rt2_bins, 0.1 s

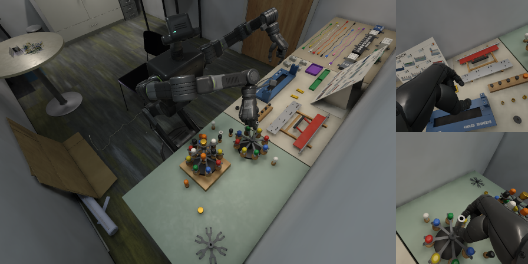R 560 3 206, 34 12 -93, 38 -92 2, 4, tips 16 33 124, 16 58 125, 6 45 63, -10 43 56, -22 42 51. L 399 403 279, 3 -20 -98, -99 -15 0, 19, tips 15 -23 125, 15 -71 126, 6 -43 74, -10 -41 66, -21 -39 60. Base. Camera 788 -553 913, -46 40 -80, 71 70 -6

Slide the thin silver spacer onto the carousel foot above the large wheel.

0 128 128 116 127 126 128 255 128 128 128 128 128 128 128 128 128 128 128 128 128 128 128 128 128 128 128 128 128 203 128 128 128 128 128 128 128 128 128 128 128 128 128 128 128 128 128 128
